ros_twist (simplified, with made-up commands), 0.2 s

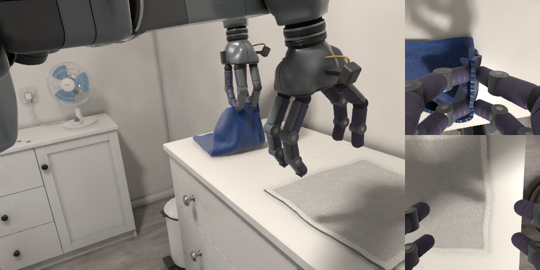R 669 211 1097, 12 11 -99, -73 -66 -16, 99, tips 22 -59 176, 22 59 176, -22 59 176, -22 -59 176. L 463 554 1089, 5 -8 -100, 59 -80 10, 1, tips 22 11 174, 22 -10 174, -22 -9 173, -22 9 173. Camera 673 -338 1313, -34 88 -31, 94 33 -10

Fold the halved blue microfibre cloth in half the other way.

right_twist: {linear: {x: 0.000, y: 0.000, z: 0.000}, angular: {x: 0.00, y: 0.00, z: 0.00}}
right_gripper: {position: 0.100}
right_thumb: {thumb_x: 0.000, thumb_y: 0.000, thumb_z: 0.000}
right_index: {index_x: 0.000, index_y: 0.000, index_z: 0.000}
right_middle: {middle_x: 0.000, middle_y: 0.000, middle_z: 0.000}
right_ring: {ring_x: 0.000, ring_y: 0.000, ring_z: 0.000}
left_twist: {linear: {x: 0.001, y: -0.002, z: 0.001}, angular: {x: 0.00, y: 0.00, z: 0.00}}
left_gripper: {position: 0.000}
left_thumb: {thumb_x: 0.000, thumb_y: 0.000, thumb_z: 0.000}
left_index: {index_x: 0.000, index_y: 0.000, index_z: 0.000}
left_middle: {middle_x: 0.000, middle_y: 0.000, middle_z: 0.000}
left_ring: {ring_x: 0.000, ring_y: 0.000, ring_z: 0.000}
